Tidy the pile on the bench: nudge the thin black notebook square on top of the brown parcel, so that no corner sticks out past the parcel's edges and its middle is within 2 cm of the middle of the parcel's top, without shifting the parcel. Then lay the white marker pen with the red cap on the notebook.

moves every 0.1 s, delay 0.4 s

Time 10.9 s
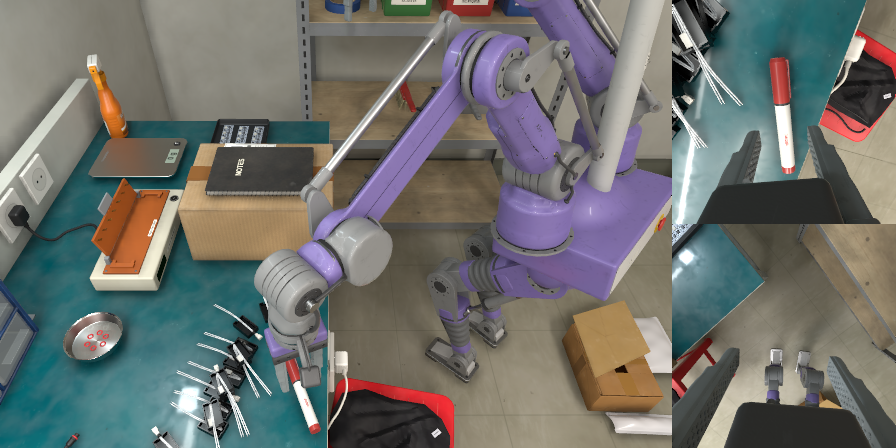C544 R518612554500600500570500571080e609581523 L489676341500600500592500538042e555576408

hold
hold
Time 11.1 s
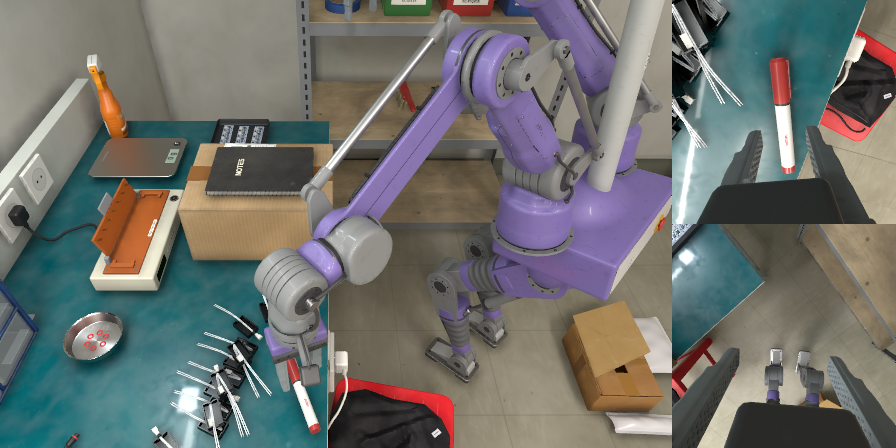C544 R518612554500600500570500571080e609581523 L489676342500600500592500539039e555575409

L500514500
L500528500
L500530500
L500524500
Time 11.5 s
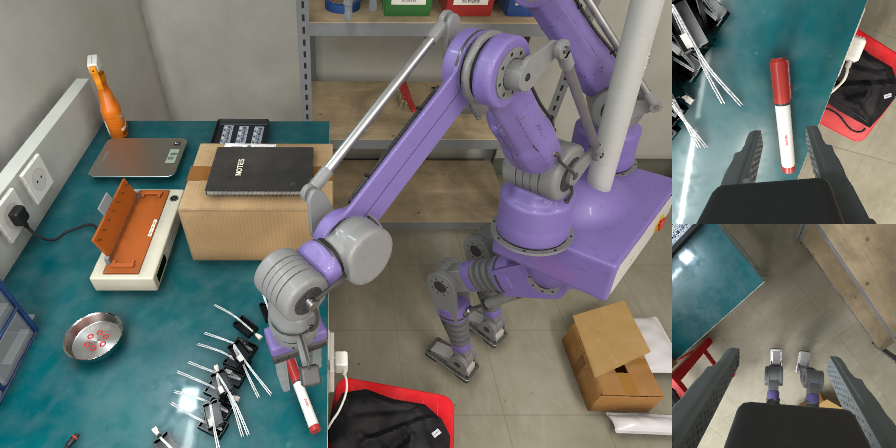C544 R518612554500600500570500571080e609581523 L489676342500600500592500539039e555575409

L500514500
hold
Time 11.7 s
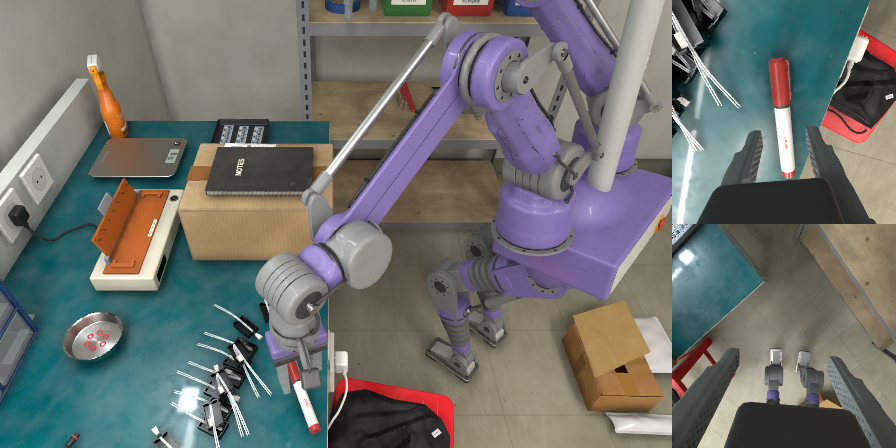C544 R518612554500600500570500571080e609581523 L489680342500600500592500539039e555576408

hold
L500499500500500500461
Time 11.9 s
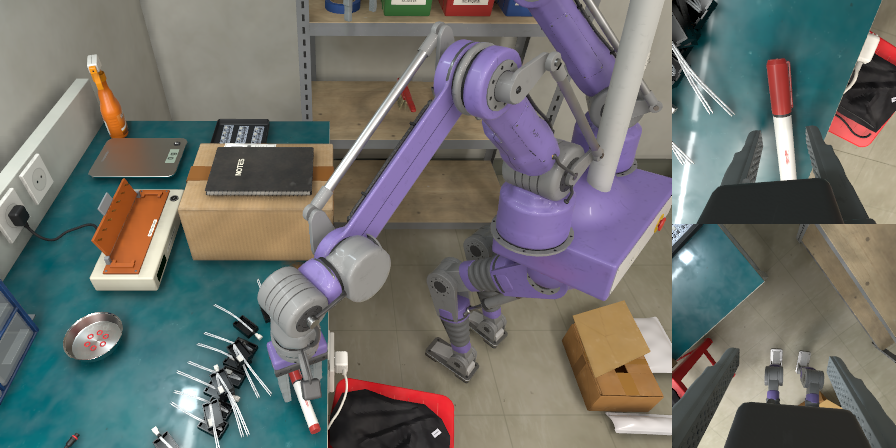C544 R518612554500600500570500571080e609581523 L489687342500600500592500539039e553579406

hold
L500500500
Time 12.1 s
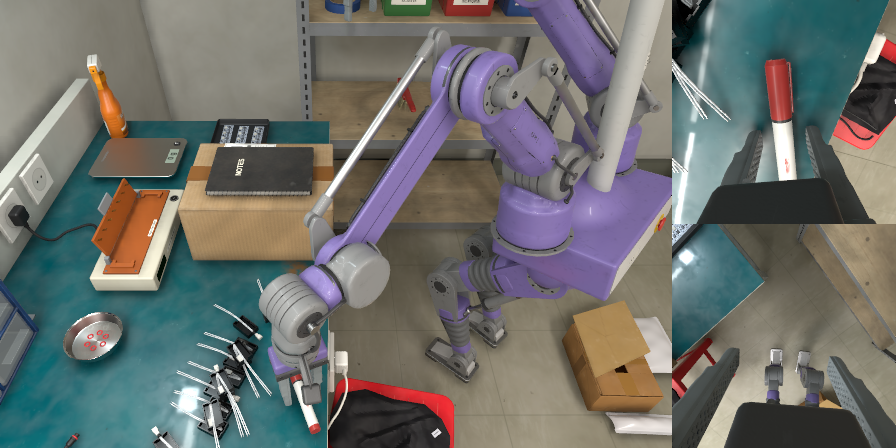C544 R518612554500600500570500571080e609581523 L489689342500600500592500539039e552580405

hold
hold
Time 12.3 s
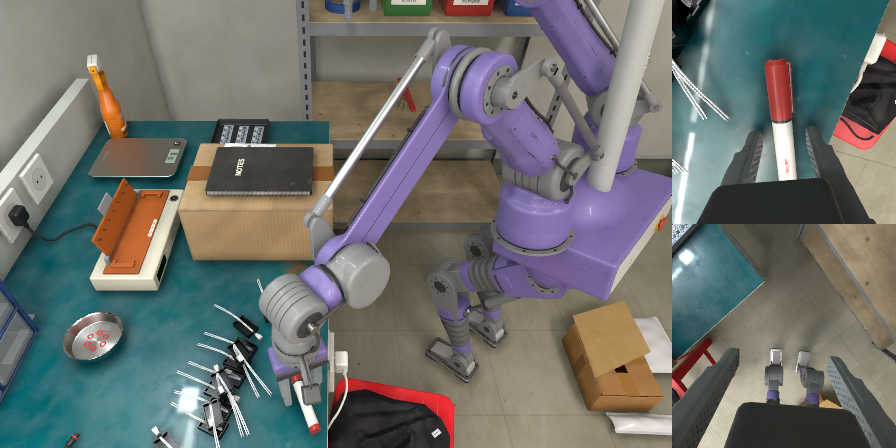C544 R518612554500600500570500571080e609581523 L489689342500600500592500539039e552580405

hold
hold
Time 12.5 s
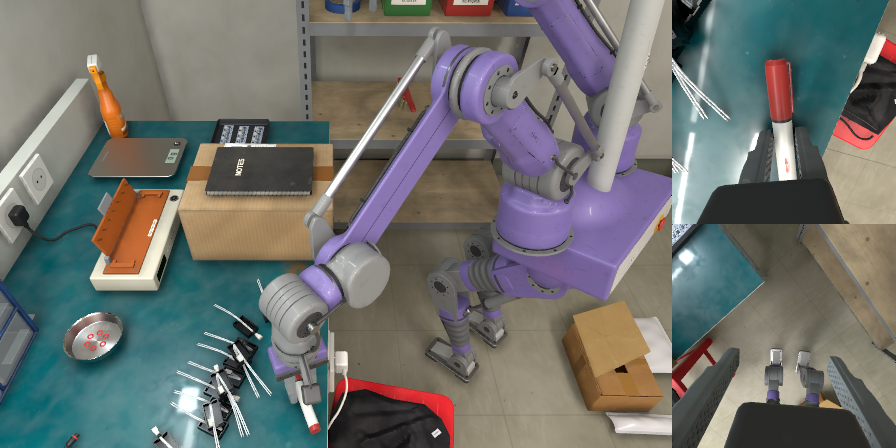C544 R518612554500600500570500571080e609581523 L489689342500600500592500539016e552580405

hold
L500494500
L499486503
L496480517500498500500
L493477533500496500500
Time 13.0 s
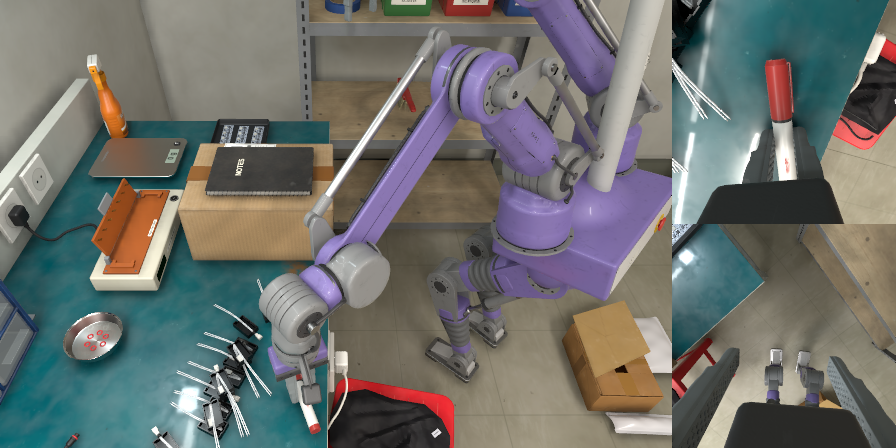C544 R518612554500600500570500571080e609581523 L489689342500600500592500539016e552580405

L490475543500495500500
L489473547500494500500
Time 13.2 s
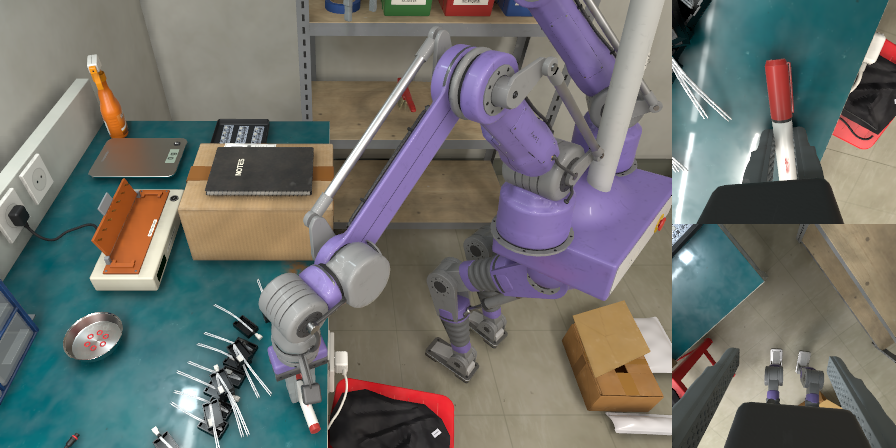C544 R518612554500600500570500571080e609581523 L489688342500600500592500539016e552580406

L489472549500494500500
L489472549501494500500
